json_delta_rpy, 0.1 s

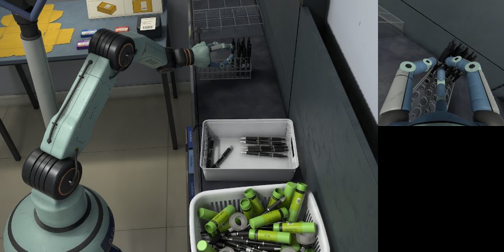R 495 590 94, 94 31 -12, 31 -95 -4, 22, tips 0 -19 147, 17 9 147, -16 10 147. Base. Camera 434 -744 1012, -7 72 -69, 100 1 -8

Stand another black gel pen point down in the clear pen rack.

{"arm": {"position": {"x": -0.4, "y": -0.6, "z": 0.0}}}
